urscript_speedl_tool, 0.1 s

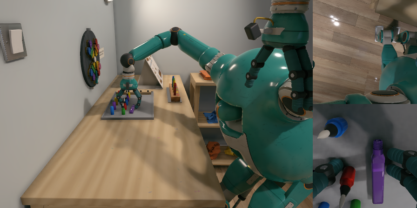R -139 417 1091, 1 100 0, 100 -1 -3, 55, tips 0 -37 145, 12 36 147, -12 35 146. L 238 132 433, 0 100 0, -25 0 97, 126, tips 0 75 145, 12 -74 147, -12 -74 147. Base. Camera 441, 0 35 94, 100 0 0

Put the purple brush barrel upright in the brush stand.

speedl(in_tool([0.000, 0.000, 0.000, 0.00, 0.00, 0.00]), a=5) # right
rq_move(157) # right
set_thumb([0.000, 0.055, 0.000]) # right
set_index([0.000, -0.053, -0.001]) # right
set_middle([0.000, -0.052, 0.000]) # right
speedl(in_tool([0.000, 0.000, 0.000, 0.00, 0.00, 0.00]), a=5) # left
rq_move(0) # left
set_thumb([0.000, 0.000, 0.000]) # left
set_index([0.000, 0.000, 0.000]) # left
set_middle([0.000, 0.000, 0.000]) # left
set_base([0.000, 0.000, 0.00])
